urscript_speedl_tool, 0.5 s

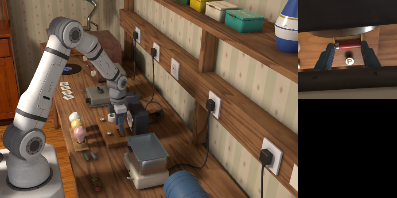R -113 856 1425, 3 100 2, 33 1 -94, 49. Camera 1730, 1 45 89, 100 -3 0

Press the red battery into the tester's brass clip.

speedl(in_tool([-0.001, 0.002, 0.037, 0.00, 0.00, 0.00]), a=5)
rq_move(107)
